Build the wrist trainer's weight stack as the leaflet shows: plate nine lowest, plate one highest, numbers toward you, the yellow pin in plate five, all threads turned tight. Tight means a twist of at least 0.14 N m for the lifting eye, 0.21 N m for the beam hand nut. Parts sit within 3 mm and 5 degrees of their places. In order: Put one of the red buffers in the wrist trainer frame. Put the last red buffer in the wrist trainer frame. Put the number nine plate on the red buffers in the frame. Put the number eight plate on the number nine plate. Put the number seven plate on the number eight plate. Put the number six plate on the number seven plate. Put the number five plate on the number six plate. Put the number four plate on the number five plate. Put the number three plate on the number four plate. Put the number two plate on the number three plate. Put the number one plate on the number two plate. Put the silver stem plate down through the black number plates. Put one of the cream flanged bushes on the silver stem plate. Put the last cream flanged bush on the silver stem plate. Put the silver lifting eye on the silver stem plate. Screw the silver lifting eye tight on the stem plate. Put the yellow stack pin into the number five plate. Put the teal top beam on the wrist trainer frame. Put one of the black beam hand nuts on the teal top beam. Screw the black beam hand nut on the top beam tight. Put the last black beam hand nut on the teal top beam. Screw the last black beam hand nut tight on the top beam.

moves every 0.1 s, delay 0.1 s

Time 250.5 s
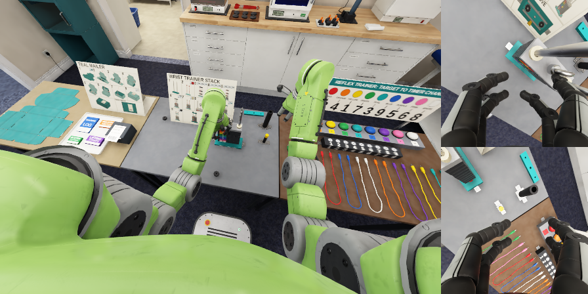C559 R577629372505596526565477572063t518487646i518566647m482566647r482487647e560604288 L499649361507598519587484547073t518571646i518482646m482482647r482518646e468628289

L496499507501500500500t501504499
R499499499 L497499509t502507498
L499499509t502508498
L502499510t503510496
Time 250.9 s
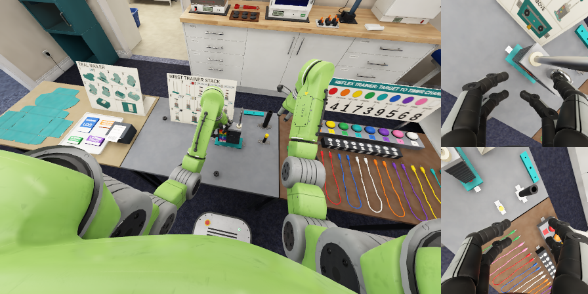C559 R577629372505596526565477572063t518487646i518566647m482566647r482487647e560604288 L498649364507598520588484546075t518573646i518482646m482482647r482518646e468628291

L504499510500500500500t504511495
L504499512501502501500t505513493
L505499515501504502500t507516491
L507499517501505502500t509520489
